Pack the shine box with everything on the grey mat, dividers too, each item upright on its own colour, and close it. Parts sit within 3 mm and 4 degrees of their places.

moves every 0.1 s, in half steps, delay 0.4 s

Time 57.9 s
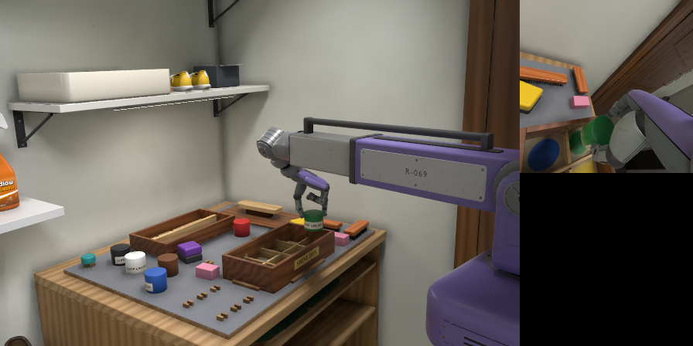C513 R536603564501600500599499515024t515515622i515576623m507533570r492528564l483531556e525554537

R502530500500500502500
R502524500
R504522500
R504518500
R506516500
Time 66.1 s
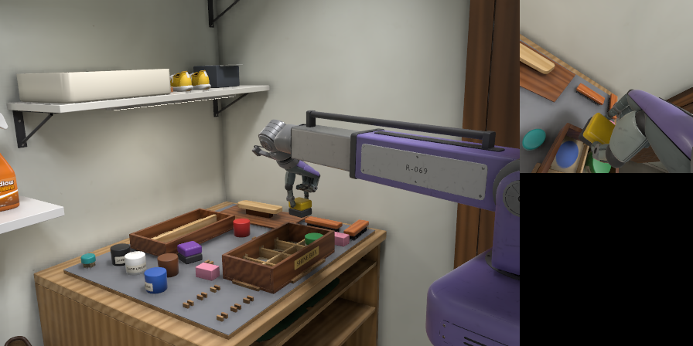C513 R527598573500600500571500571020t515517622i515574623m507531573r492528566l483530557e527549529

R498524458498492500500
hold
hold
hold
hold
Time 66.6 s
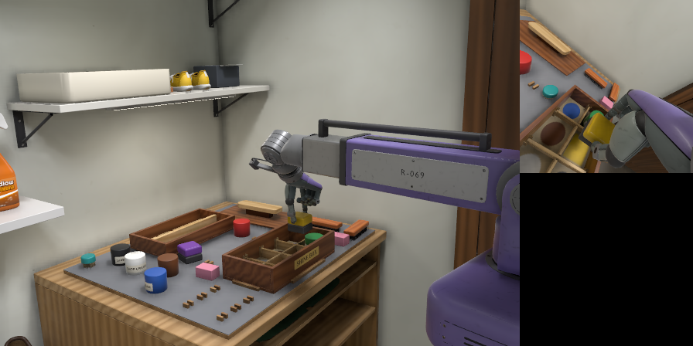C513 R525603551500600501560500580021t515518622i515574623m507532569r492529564l483531556e530553508

hold
hold
R502500500
hold
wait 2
R502514502
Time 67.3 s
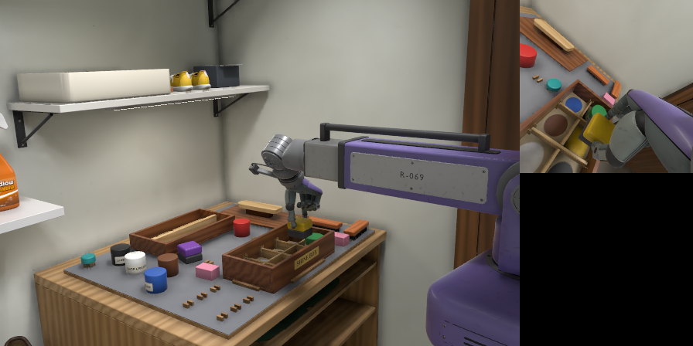C513 R525604550500600500559500580021t515518622i515574623m507532569r492529564l483531556e530553508

R502532502
R502542502
R502540502
R504540500
R502540500500498502500
R502534500
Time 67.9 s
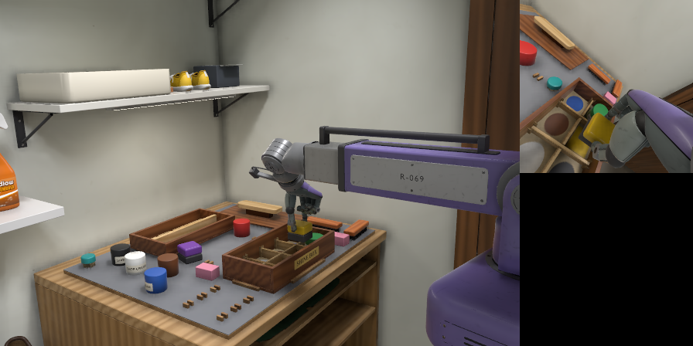C513 R525608550500600500559500580021t515518622i515574623m507532569r492529564l483531556e530558508

R502524500
R502518500
R502514500
R502508500
hold
